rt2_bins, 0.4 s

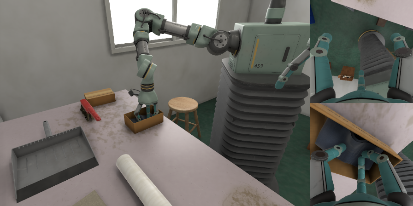R 233 -524 23, 0 0 -100, -71 71 0, 31, tips 0 -50 147, 8 5 147, -9 5 148. L 452 -29 301, 0 0 -100, 0 -100 0, 142, tips 0 82 147, 71 -41 147, -71 -41 147. Camera 940 -355 480, -87 -17 -46, -18 98 -2

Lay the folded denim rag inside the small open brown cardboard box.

0 128 128 149 128 128 128 199 128 128 128 128 128 128 130 128 127 128 128 128 128 128 128 0 128 128 128 128 128 128 128 128 128
